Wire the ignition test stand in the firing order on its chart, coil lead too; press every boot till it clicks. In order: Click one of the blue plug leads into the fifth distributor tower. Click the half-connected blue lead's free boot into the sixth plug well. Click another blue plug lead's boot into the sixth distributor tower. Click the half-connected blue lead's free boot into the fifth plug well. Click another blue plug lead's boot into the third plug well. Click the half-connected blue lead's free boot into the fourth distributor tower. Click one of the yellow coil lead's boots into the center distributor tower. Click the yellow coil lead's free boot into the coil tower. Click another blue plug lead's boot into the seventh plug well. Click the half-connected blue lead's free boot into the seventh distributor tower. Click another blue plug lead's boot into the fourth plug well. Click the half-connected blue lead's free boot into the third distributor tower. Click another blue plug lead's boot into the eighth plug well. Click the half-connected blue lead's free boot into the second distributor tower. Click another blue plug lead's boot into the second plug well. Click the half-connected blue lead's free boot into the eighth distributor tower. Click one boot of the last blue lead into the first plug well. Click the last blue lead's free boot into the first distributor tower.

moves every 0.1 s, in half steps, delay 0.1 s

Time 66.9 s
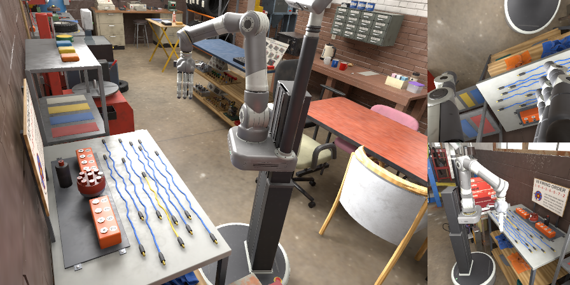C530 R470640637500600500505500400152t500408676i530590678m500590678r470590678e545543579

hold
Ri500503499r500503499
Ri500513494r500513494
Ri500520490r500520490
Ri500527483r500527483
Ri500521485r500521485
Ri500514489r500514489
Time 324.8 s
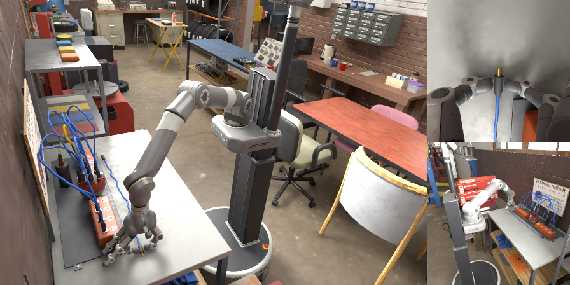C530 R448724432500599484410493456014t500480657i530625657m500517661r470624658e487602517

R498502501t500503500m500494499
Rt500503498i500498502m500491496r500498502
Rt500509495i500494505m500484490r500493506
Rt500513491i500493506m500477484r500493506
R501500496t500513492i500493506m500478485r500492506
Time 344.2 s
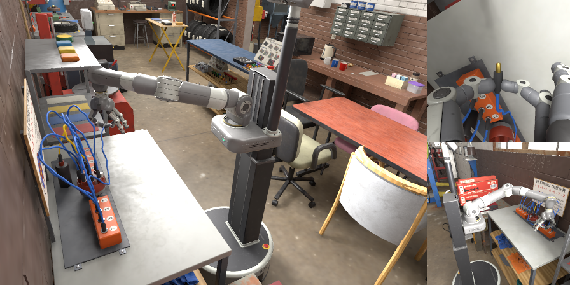C530 R371677590496600498600504496007t500482656i530600675m500513659r470597676e461602545

R535400439468538512500e557416482
R542416420464536513500i500499500r500498501
R548436405462536514500i500497501
R552454398460534513500
R554468393458532513500e595442464
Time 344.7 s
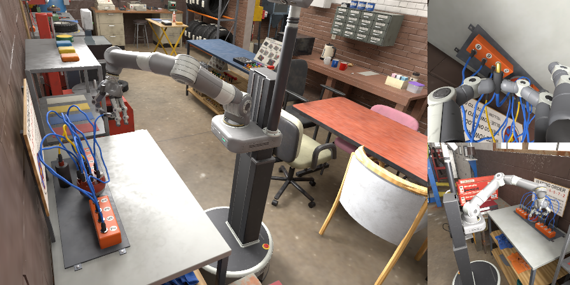C530 R382655567476592470590510459007t500482656i530596676m500513659r470594676e482580536

R554478391457530516500e602452464
R552488387458528520500e605460467
R552500385458526520500e603468468
R550518386460524519500e594484466
R543540390464524520500e582504462
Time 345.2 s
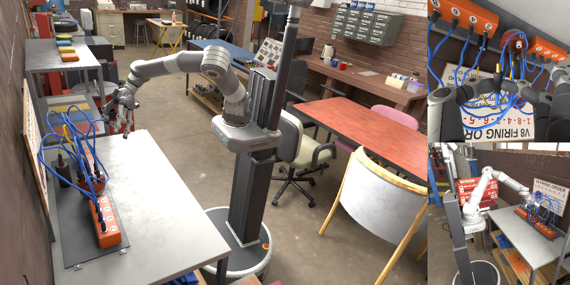C530 R395654535450569448574503433007t500482656i530596676m500513659r470594677e511571525

R528560403471524520500e561526455
R512576425479524519500e538550446
R495582443483524518500e517570440
R477578455485522519500e502584441
R468566464489518518500e494588447
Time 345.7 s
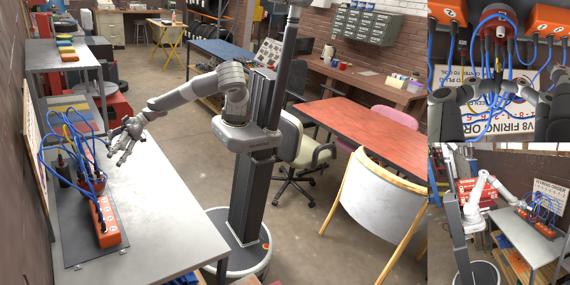C530 R396672515427547450556499417007t500482656i530596676m500513659r470594677e520586511

R466552471490514516500
R467536477492510515500
R469526482495506512500
R477518488496504508500
R490508495
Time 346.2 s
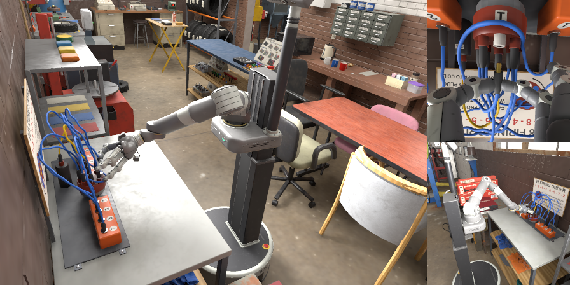C530 R388682509418535455548500412007t500482656i530596676m500513659r470594677e518602503

hold
hold
hold
hold
R498500501501500502500
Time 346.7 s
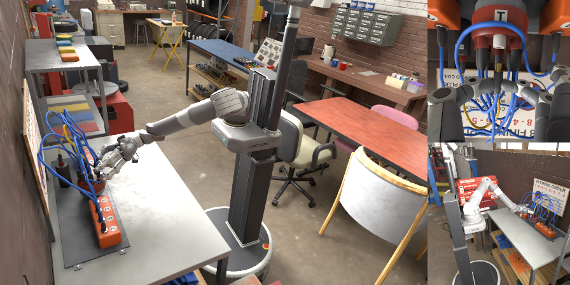C530 R388682509418535455548500412007t500482656i530596676m500513659r470594677e518602503

R497498503
hold
hold
hold
hold
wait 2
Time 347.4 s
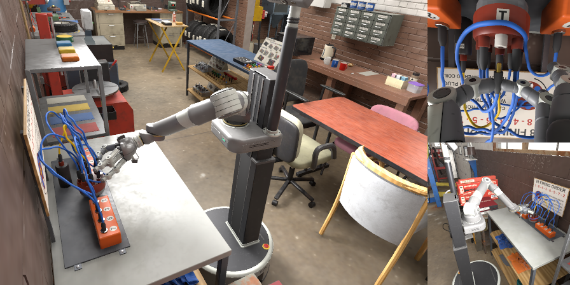C530 R388681510417534455548500412007t500482656i530596676m500513659r470594677e518603503

hold
hold
R501500497
hold
Ri500499500m500477485
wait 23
R500504500497500505500
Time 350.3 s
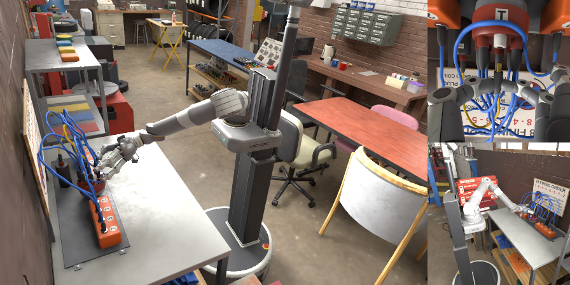C530 R388681509417534455548500412007t500482656i530594676m500513659r470594677e518603503

R500508500493500511500
R500510500493498513500
R501510502493498513500
R501512502492500513500
R500512500492500515500
